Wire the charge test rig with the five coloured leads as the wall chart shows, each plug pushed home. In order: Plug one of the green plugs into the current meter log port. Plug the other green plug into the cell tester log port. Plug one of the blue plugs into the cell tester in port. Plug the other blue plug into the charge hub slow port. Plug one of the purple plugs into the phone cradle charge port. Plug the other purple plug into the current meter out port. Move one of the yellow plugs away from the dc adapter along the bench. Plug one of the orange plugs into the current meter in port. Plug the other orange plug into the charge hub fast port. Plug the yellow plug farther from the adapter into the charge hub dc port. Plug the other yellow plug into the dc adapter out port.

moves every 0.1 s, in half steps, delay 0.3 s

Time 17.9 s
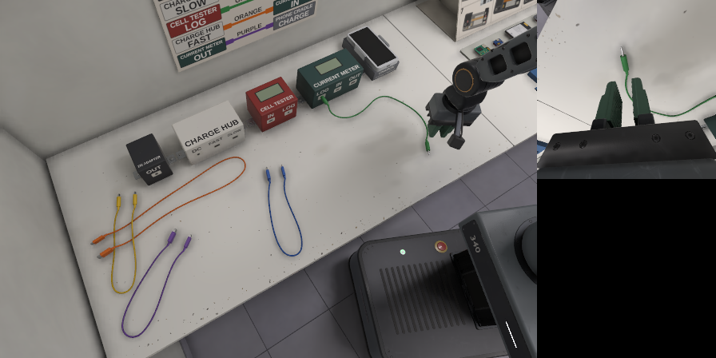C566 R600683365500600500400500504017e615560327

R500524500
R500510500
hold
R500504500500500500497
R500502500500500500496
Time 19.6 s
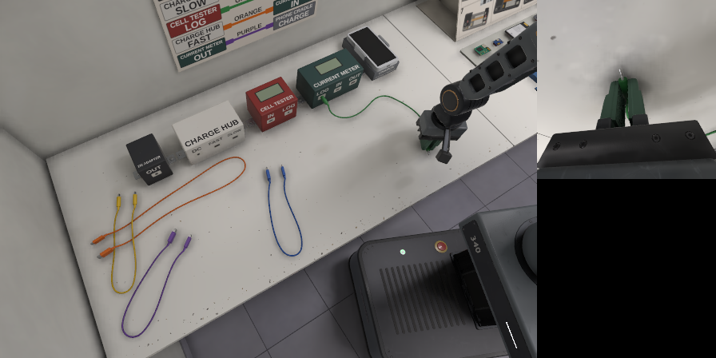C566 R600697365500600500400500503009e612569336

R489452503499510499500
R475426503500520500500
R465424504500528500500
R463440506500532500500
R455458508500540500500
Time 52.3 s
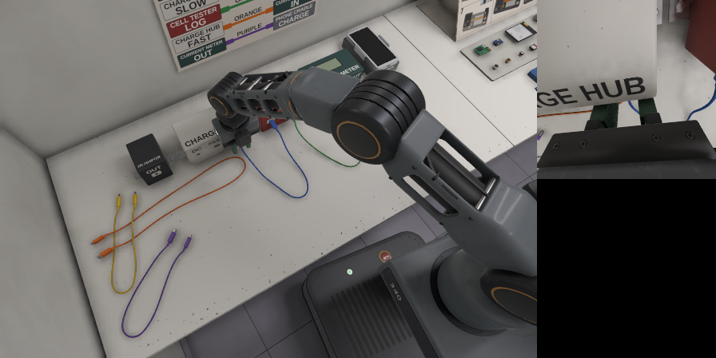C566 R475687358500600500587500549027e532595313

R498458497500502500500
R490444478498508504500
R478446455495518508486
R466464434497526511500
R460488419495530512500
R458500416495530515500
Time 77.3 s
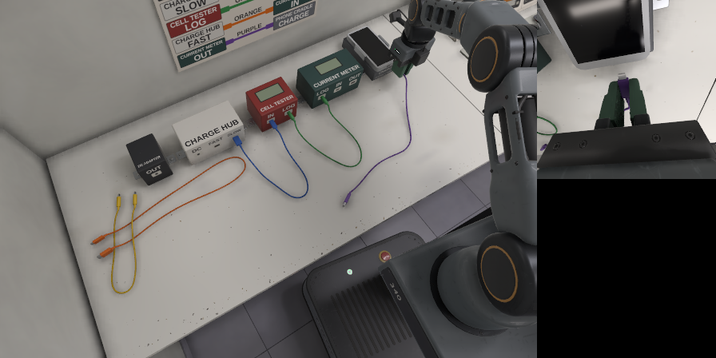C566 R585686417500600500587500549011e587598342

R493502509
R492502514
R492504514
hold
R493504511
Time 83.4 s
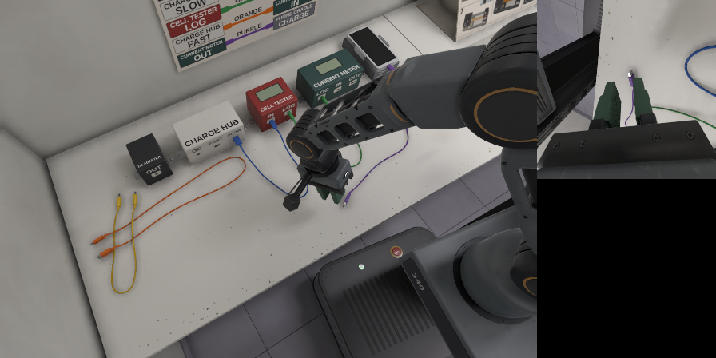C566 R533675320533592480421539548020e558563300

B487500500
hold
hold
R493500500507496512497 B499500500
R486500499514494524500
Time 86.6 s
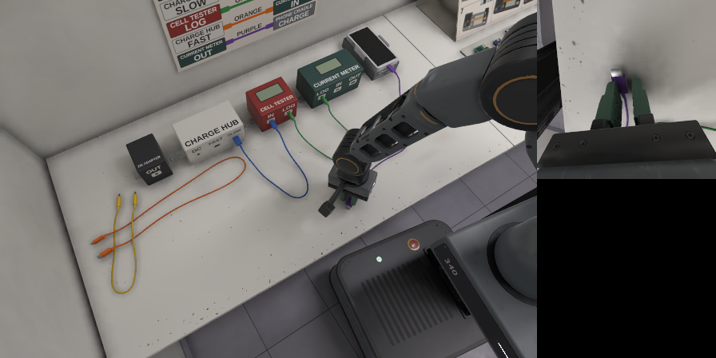C566 R544695326514599493413516547017e569570310

R509500495491496484500
R510500494498494497500
R509500495504496507500
R503504498509500516500
R502506499512500525500
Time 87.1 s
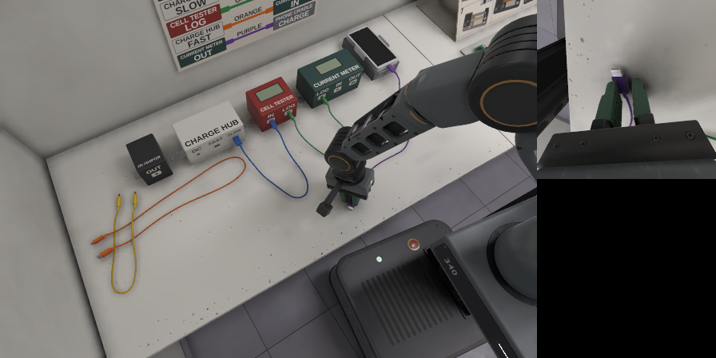C566 R546695325524596487414527544017e567573311

R502506499515500530497
R503508498512500525496
R503510498508500514500
R503512498503500505500
R503516498
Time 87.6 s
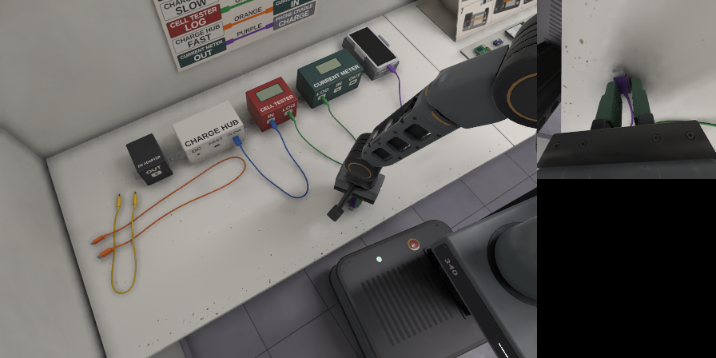C566 R546695325504600498411505545017e571568309

R500518500
R500520500
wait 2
R500512500502500499510
R500504500
R502502499
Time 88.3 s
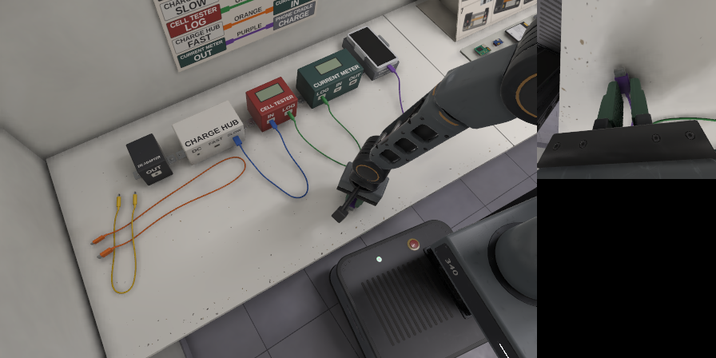C566 R547695324500600499411501545014e572567309

hold
R500502500
hold
hold
hold
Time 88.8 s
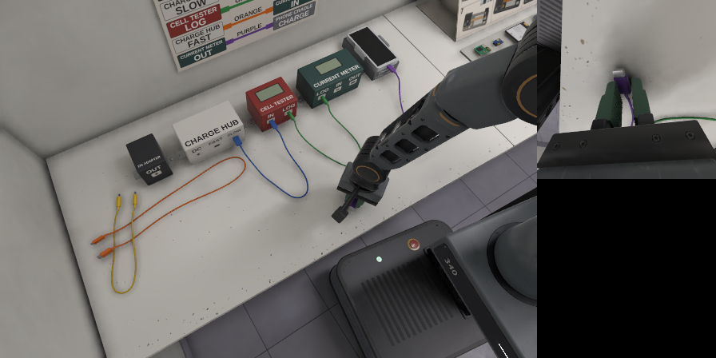C566 R547695324501600500411501545022e572566308

R498484501
R498464501
R500440500
R500426500
R497432502497502495500
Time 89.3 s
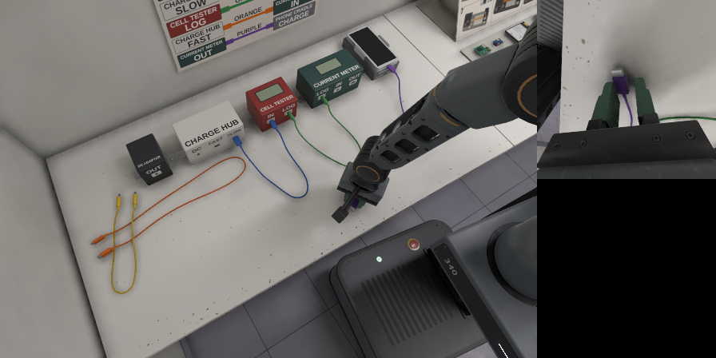C566 R547694324501600500411501545024e573565308

R495448503493504488494
R491472505490504483500
R490490506491504480500
R493498504494504485500
hold
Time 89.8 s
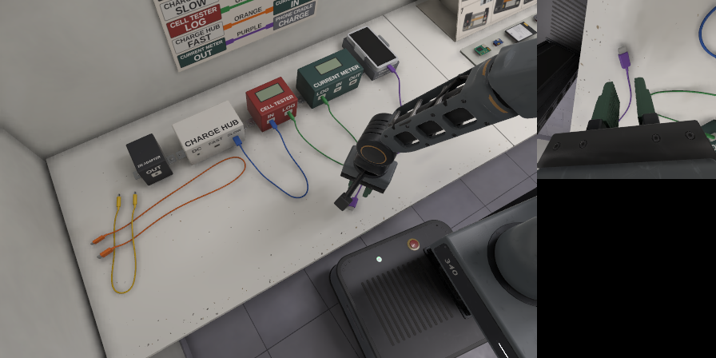C566 R546677325505600497411505546024e583556302

hold
R500500500
hold
hold
hold
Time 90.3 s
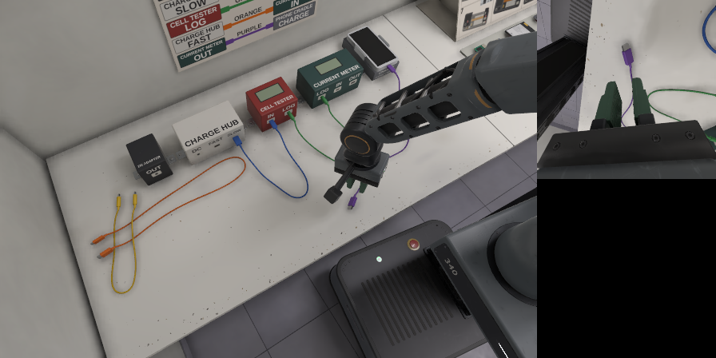C566 R545675325514599492414516547018e580558303

hold
hold
hold
R500504500
R497518502500498500500
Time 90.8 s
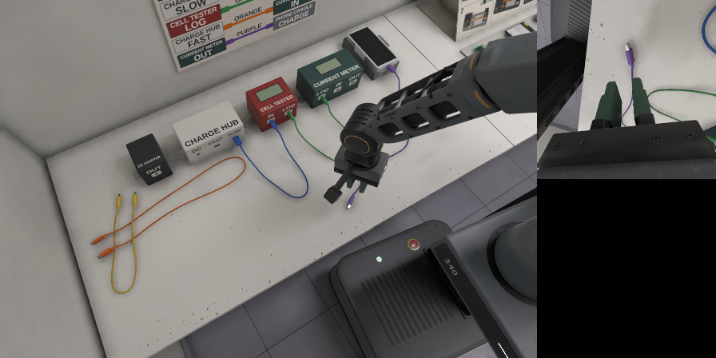C566 R545675325514599492414516547018e580558303

R492536502
R489556504500496500500
R489568504
R490560503500496500500
R492542502
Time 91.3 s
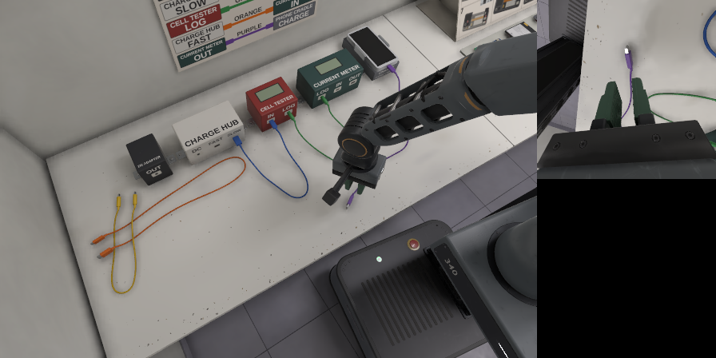C566 R544679326514599493413516547018e577560305

R497526502
R500514500
R510506497
R520504491
R525508488500500500500
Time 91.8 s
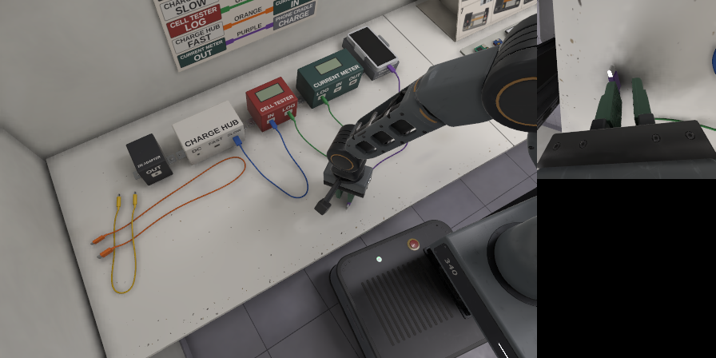C566 R542693327515599493412517544018e569570309

R522514490
R510516494
R505508497
hold
R502504499
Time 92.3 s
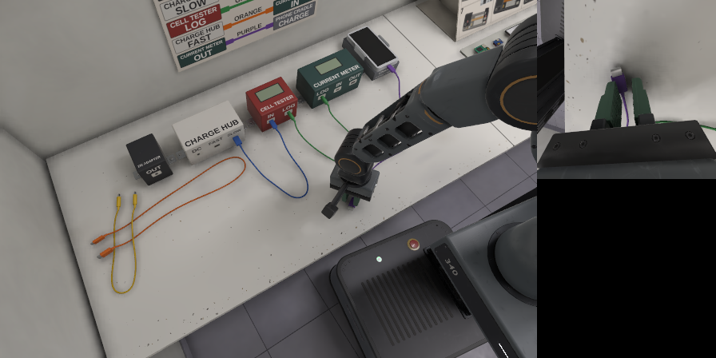C566 R546695325515599493412516544018e569569309

hold
hold
R504502500494498490500
R506500499491498480500
R510500497494498485500
R512500493498496497500
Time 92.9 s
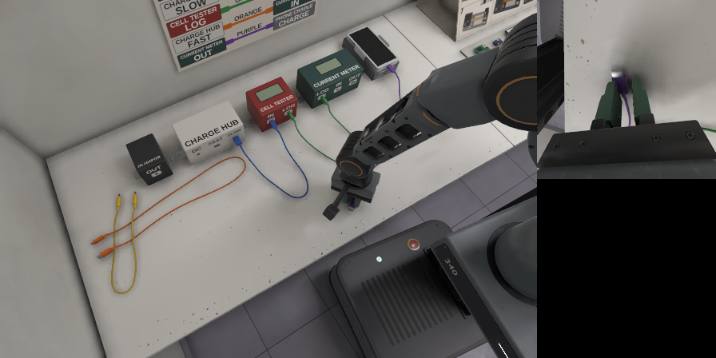C566 R546695324515599492412517544018e569570310

R509500495504496507500
R503504498507498517500
R502506499512500525500
R502506499514500529497
R502508499511500523496
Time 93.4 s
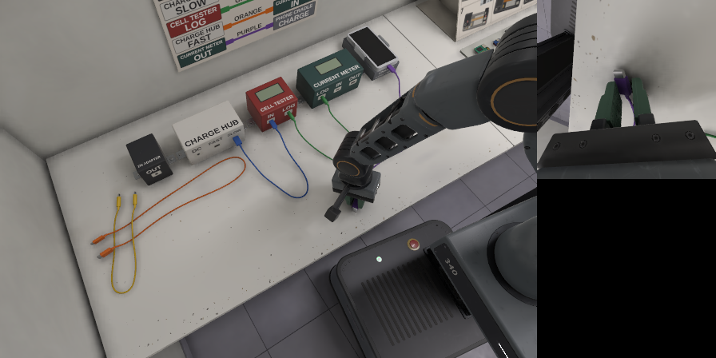C566 R548695324520598491411522541018e568571310

R502510499506500515500
R502512499504500507497
R502516499
R502518499
R502520499
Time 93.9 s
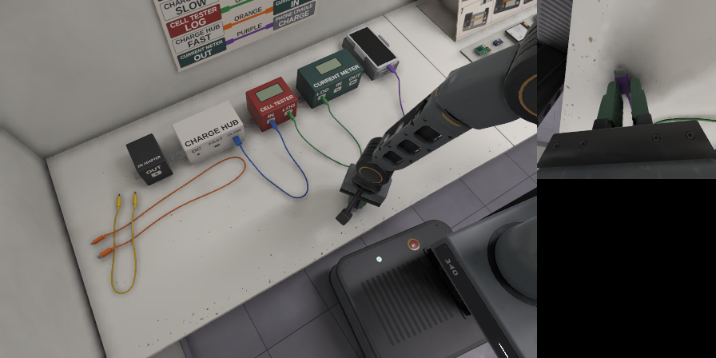C566 R548695324500600500409500542014e572566308

hold
hold
R502512499500500500510
R502504499
R502502499
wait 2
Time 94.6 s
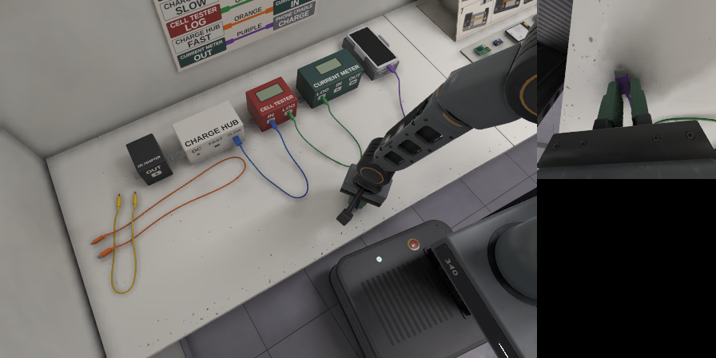C566 R548695324500600500409500542014e573566308

hold
hold
hold
R498498501
R498484501
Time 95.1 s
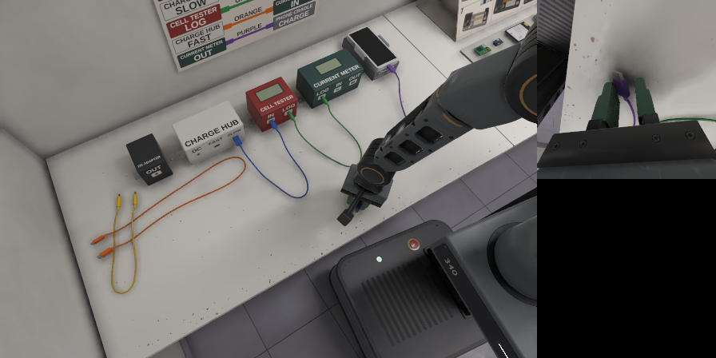C566 R549695323500600500409500542024e573566308

R498464501
R500440500
R500426500499502498500
R498432501498502492500
R495450503495502487493
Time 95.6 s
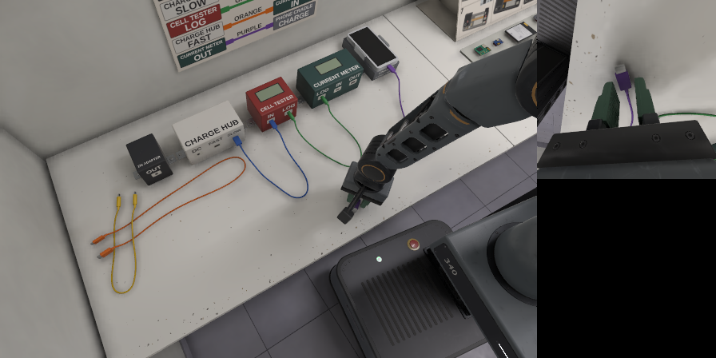C566 R548689324500600500409500542024e578560305

R491472505492504482500
R490490503491504480500
R494498501492502486500
hold
hold
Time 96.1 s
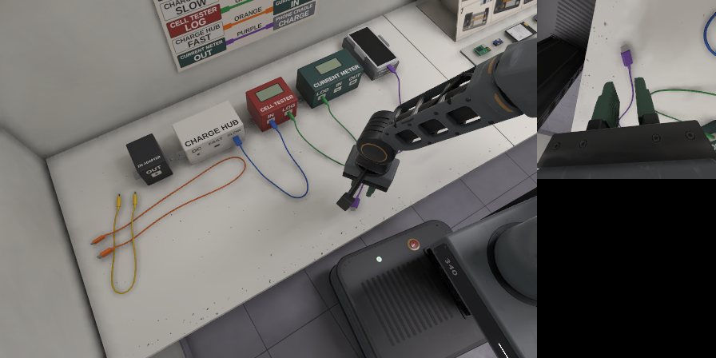C566 R547676324508600496411509544024e583556301

hold
hold
hold
hold
hold
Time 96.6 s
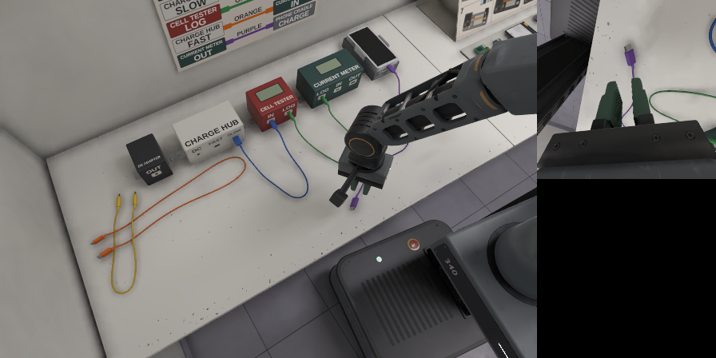C566 R547675324514599492412516544017e581557302

hold
hold
hold
R495518503
R491538505500498500500
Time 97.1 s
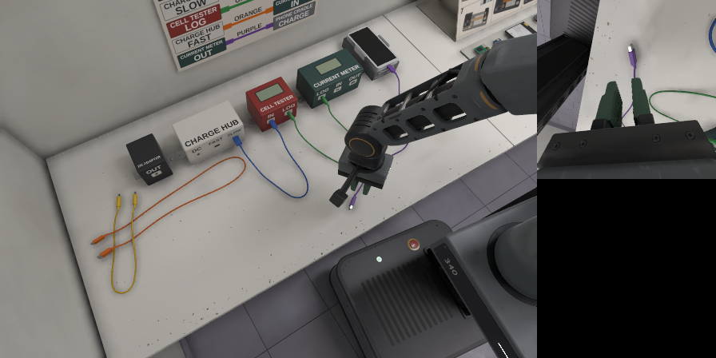C566 R547675324514599493412516544017e581557302

R487558505500496500500
R485568506500496500500
R488558507500496500500
R490542506
R497526502
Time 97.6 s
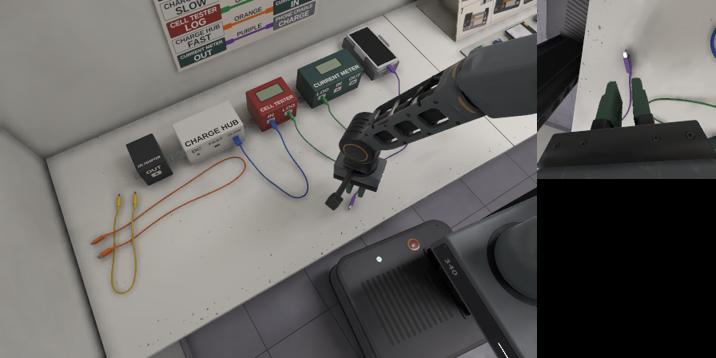C566 R545683325515599493411516543017e576562306

R500516500
R509506495
R520504491
R526508489
R522516490
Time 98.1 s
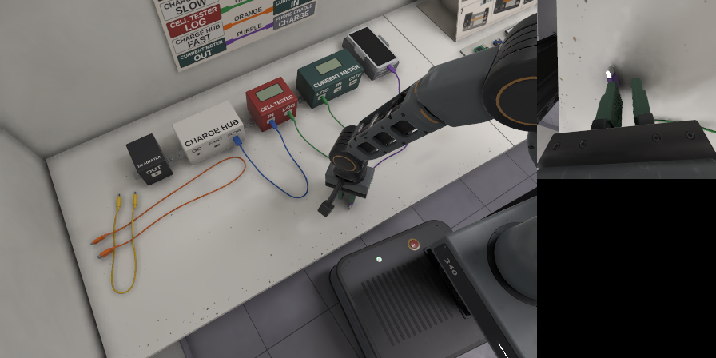C566 R543693326514599493410516541017e569569309

R511516496
R505508497
R503504498
hold
hold
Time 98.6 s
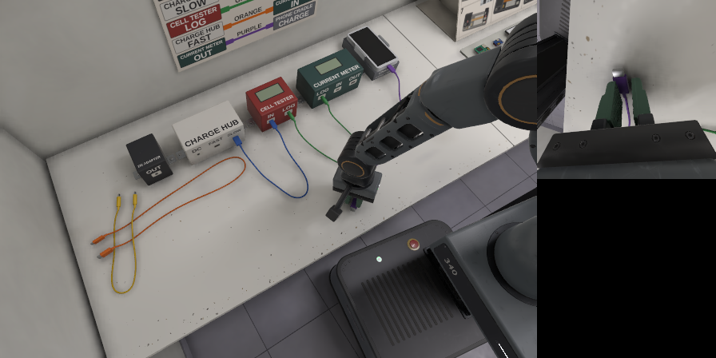C566 R547695324515599493410516541017e570569309

R504500500495498487500
R506500499490498476500
R506500499493496483500
R510498497498496497500
R509502495504498507500
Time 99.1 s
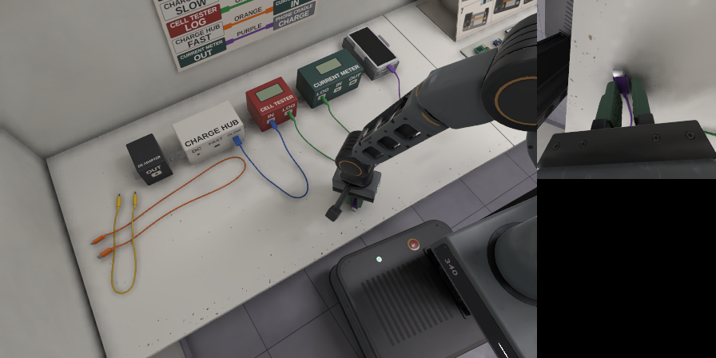C566 R548695324521597490411523540017e569570310

R503504498507500517500
R500504500512500528500
R502502499515500533497
R502500499511500526496
R500502500506500515500
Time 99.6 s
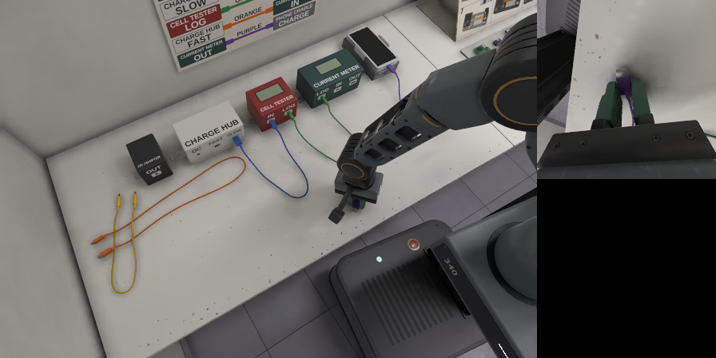C566 R549696323517598493410518539017e569570310

R498504501
R500506500501500502500
R500508500
R500510500500500500496
R500510500500500500509
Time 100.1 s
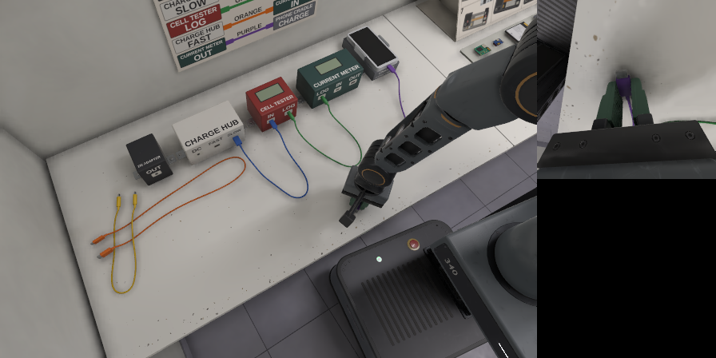C566 R549696323500600500408500540016e572567309

hold
hold
hold
hold
R499506498499500498500
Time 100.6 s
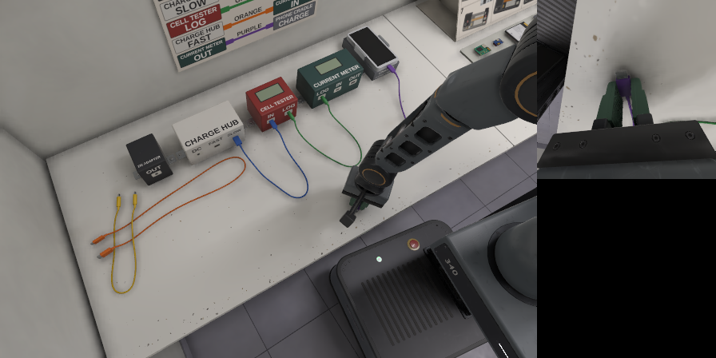C566 R549697323499600500408499540016e572567309

hold
hold
R500506500499500498504
hold
hold
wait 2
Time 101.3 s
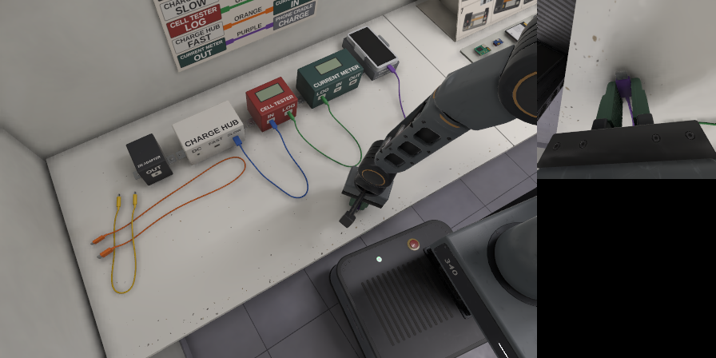C566 R549697323500600500408500539016e572567309

hold
R500502500
R498484501499502498500
R499458505500506500500
R500430521500516500500
R497418534500526500500
R495430542500534500500
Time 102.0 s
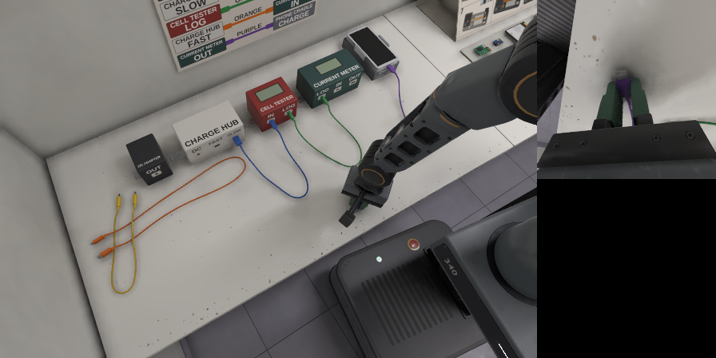C566 R549696324500600500408500540015e573566309

R496452544499540498500
R494470557499554498500
R494484569502566499500
R493494576502574499500
R493500576502576499500
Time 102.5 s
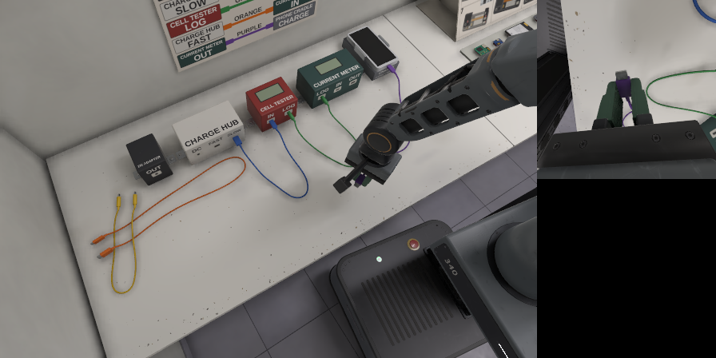C566 R548677334500600499425500567015e585557306

R493502576502576499500
R493502576500576500500
R493500576501576502500
R493500576503576501500
R493500576502578499500
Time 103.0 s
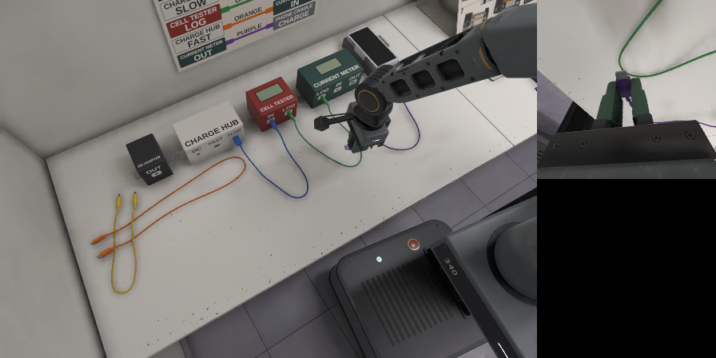C566 R547675355500600500488500599015e584562317

R493502576500578500500
R493502576500576500500
R494500573502574499500
R495500563502564499500
R496500549502550499500
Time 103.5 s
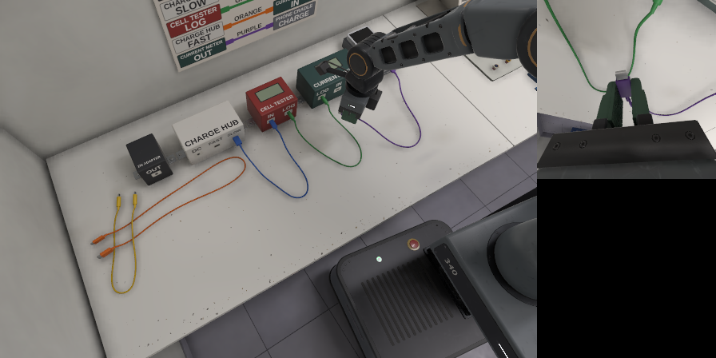C566 R545675374500600500552500586015e584569325

R498500524500526500500
R499500505501508502500
hold
hold
R500500500
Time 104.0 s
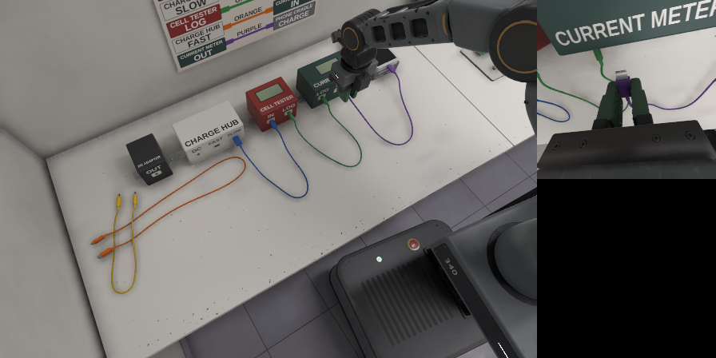C566 R544675389500600499587500549015e583577332

hold
R509506507500500500490
R522514517
R538524529
R552534537
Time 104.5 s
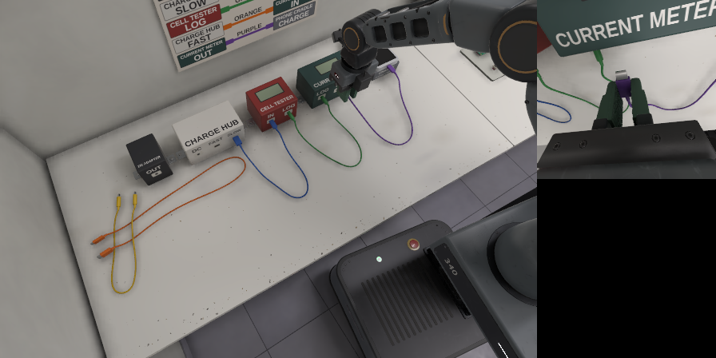C566 R544676389500600500588500548015e583577332

R549536536
R536534530
R520528523
R508522518
R499512514
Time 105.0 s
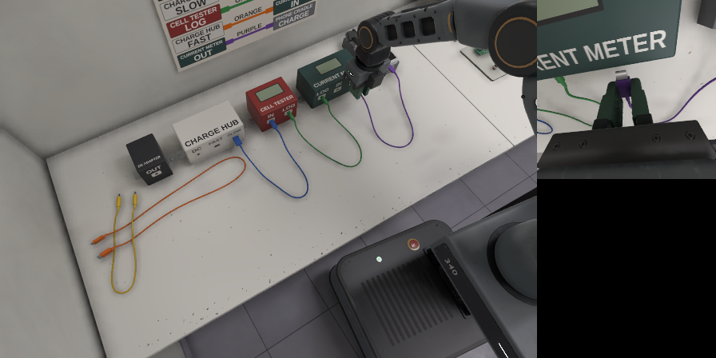C566 R555683398500600500588500548015e587582338

R495504512
R494500510
R494500510
R494498513
hold
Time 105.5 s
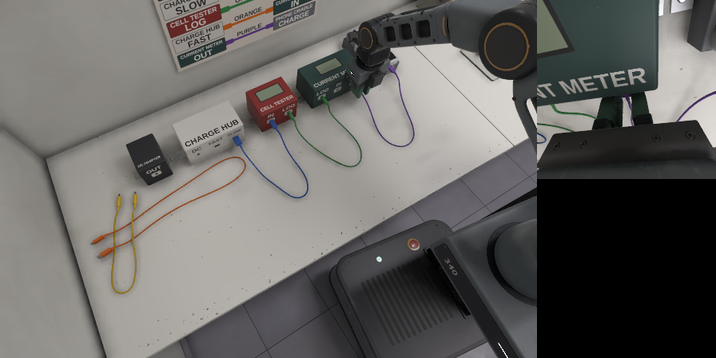C566 R556687402500600500588500548015e587587342

hold
R491500517
R489500520
R486500524
R486500527
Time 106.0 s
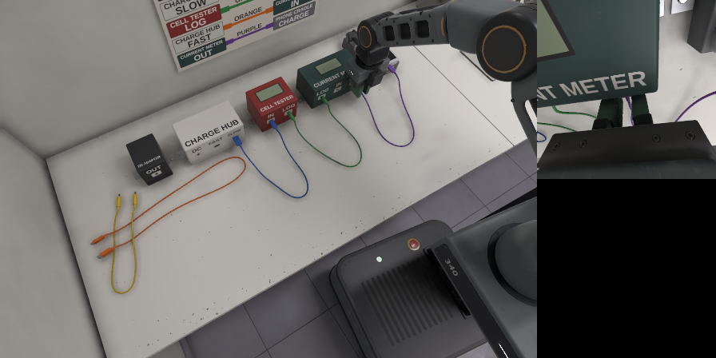C566 R556687402501600498587500549015e587588342

hold
hold
R493500509
R503500494
R504498491
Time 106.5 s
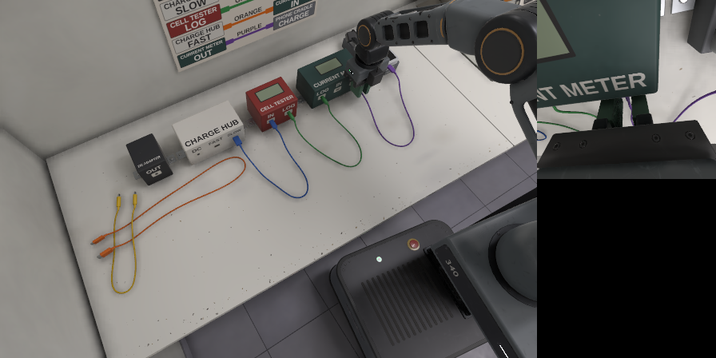C566 R556687402501600497587500549015e587590343

R503494494
R498496504
R494500510
R494500510
R495500508
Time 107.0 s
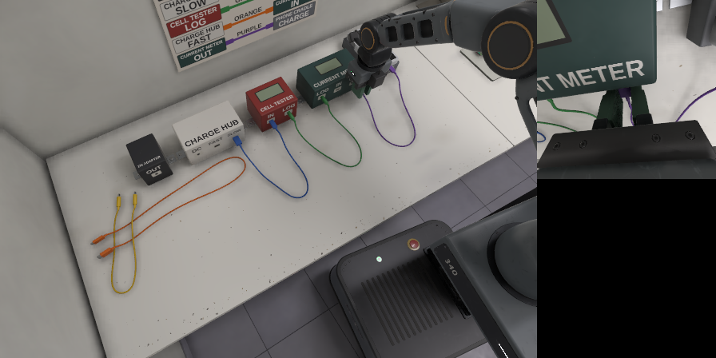C566 R557687401500600500588500548015e588586341

hold
hold
R493498509
R491498512
R489498516
R488498519
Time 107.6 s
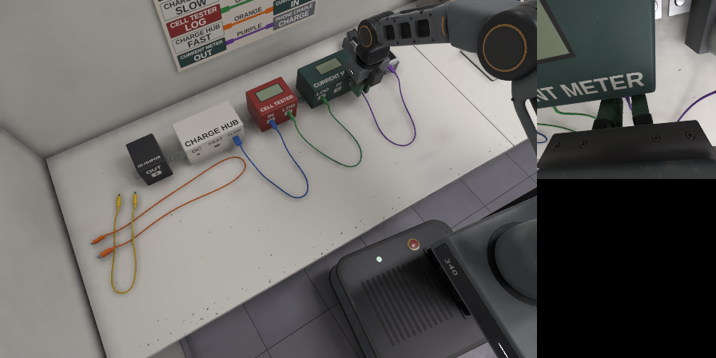C566 R556687403500600499588500548015e587588342

R488498519
hold
hold
hold
R491498512
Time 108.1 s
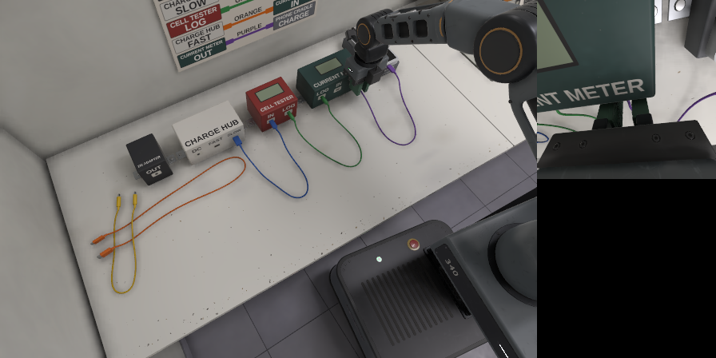C566 R556687404501600498588500548015e587590343

R489498513
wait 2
R494498506
R500500500
hold
R499500503500500500512
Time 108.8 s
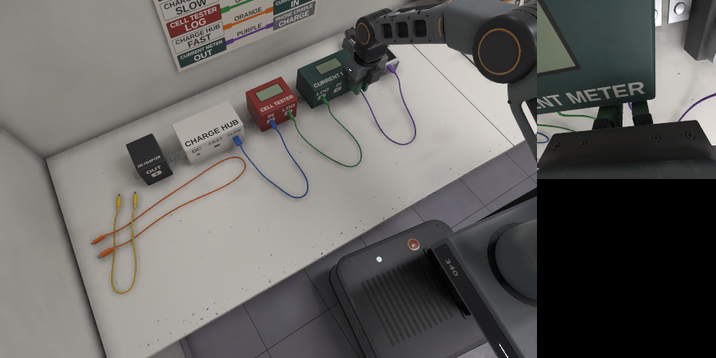C566 R556687404501600499588500548015e587590343

hold
hold
hold
hold
hold
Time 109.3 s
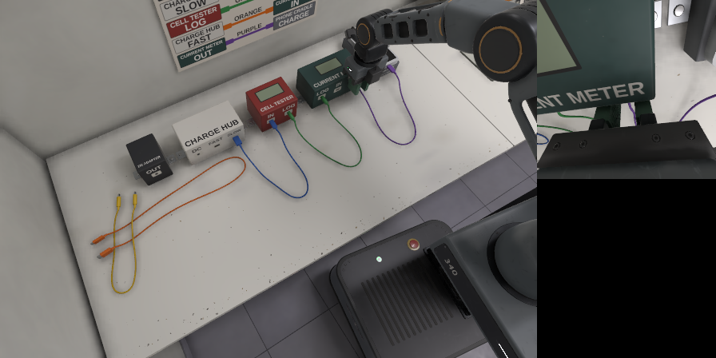C566 R555687405500600500588500548025e587589343

R500476500
R495454496500500500488
R482442473
R466444450
R450464430
R441488416
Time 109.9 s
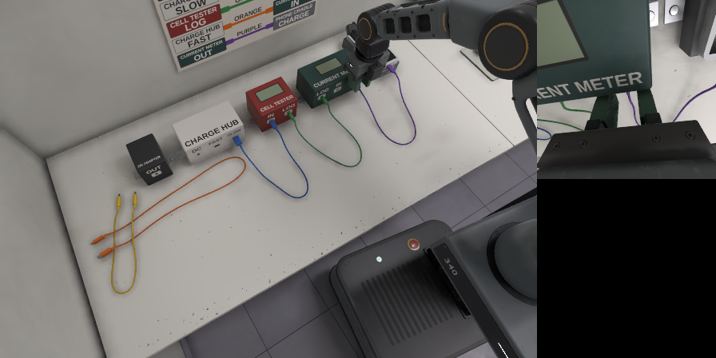C566 R555682404500600500588500548027e587586341

R438500411
R437498409500502500500
R438498411
R438498411
R438498411
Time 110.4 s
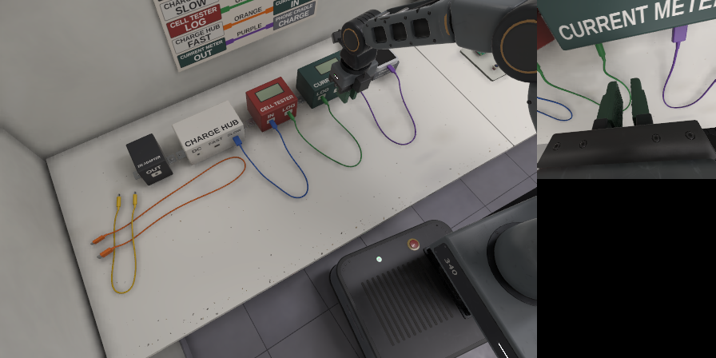C566 R542674385500600500588500548015e582575330

R439500413
R439500413500502500500
R439498413
R438498411
R438500411
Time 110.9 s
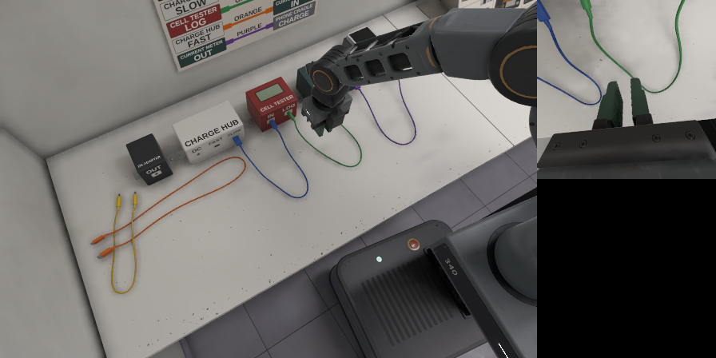C566 R525674360500600500588500547015e574571317

R438500411
R438500411
R439498413500502500500
R439498413
R439500413
